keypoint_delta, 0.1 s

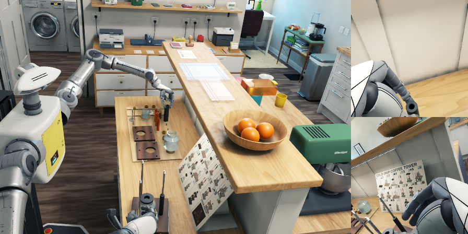R -57 798 722, -27 50 82, 95 0 31, 19, tips 16 33 134, 25 69 135, 6 68 135, -11 69 131. L 27 930 1717, 11 91 -41, -97 0 -26, 6, tips 16 -34 134, 18 -65 135, 7 -47 74, -11 -44 65. Base. Camera 1888, 4 50 86, 100 -8 0

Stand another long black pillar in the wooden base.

R500500500496500498505500501t500500500i500500500m500500500r500500500 L496470460503500502492500498t501488497i501512496m500500498r500499498 B500500500
